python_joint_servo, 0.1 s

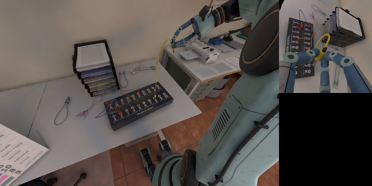R joints 45 8 80 59 104 -27, 427 -124 1196, 33 74 -58, 94 -32 13, 6, tips 0 -22 146, 4 2 146, -6 2 148. Torso joints 150. Base. Camera 54 184 1394, 58 -21 -79, -34 -94 0
arm.servo_j([0.793, 0.142, 1.392, 1.031, 1.811, -0.468])
arm.gripper.move(0.006)
arm.move_thumb(0.000, -0.022, 0.146)
arm.move_index(0.004, 0.002, 0.146)
arm.move_middle(-0.006, 0.002, 0.148)
torso.move(0.150)
base.move(0.000, 0.000, 0.000)

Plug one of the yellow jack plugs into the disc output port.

arm.servo_j([0.710, 0.144, 1.586, 1.058, 1.716, -0.541])
arm.gripper.move(0.015)
arm.move_thumb(0.000, -0.006, 0.139)
arm.move_index(-0.017, -0.009, 0.131)
arm.move_middle(0.018, -0.011, 0.130)
